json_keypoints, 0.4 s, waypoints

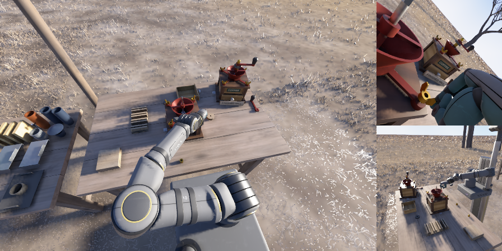R 435 -12 946, 18 -18 -97, 69 -68 26, 0, tips 18 37 68, 14 44 106, 5 37 62. Base. Head -11 54. Camera 11 145 1525, 57 -12 -81, -20 -98 0
{"arm": {"points": [413.1, 9.3, 1062.3, 428.2, -5.3, 943.7, 441.9, -18.9, 948.8], "thumb": [18.0, 37.2, 67.6], "index": [13.8, 44.5, 105.7], "middle": [5.3, 36.8, 62.4]}, "base": [0.0, 0.0, 0.000], "head": [-0.200, 0.948]}

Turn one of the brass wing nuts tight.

{"arm": {"points": [431.3, 33.8, 1062.7, 446.2, 19.2, 944.1, 460.0, 5.5, 949.2], "thumb": [17.9, 37.3, 67.7], "index": [14.4, 41.0, 104.2], "middle": [5.5, 37.0, 62.8]}, "head": [-0.200, 0.945]}
